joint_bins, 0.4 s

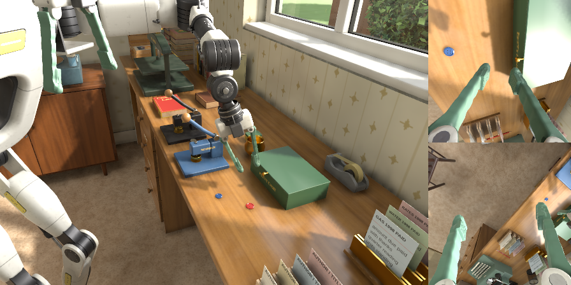R joints 169 4 -100 99 -74 48 -172, 434 -4 457, 0 0 -100, 0 100 0, 124. L joints 122 39 -107 95 -67 -17 85, 665 320 114, 33 7 -94, 81 50 31, 35. Torso joints 435. Camera 869 -408 638, -34 79 -52, 92 40 0

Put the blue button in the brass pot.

129 128 128 127 128 129 127 255 120 148 132 149 155 157 91 72 127
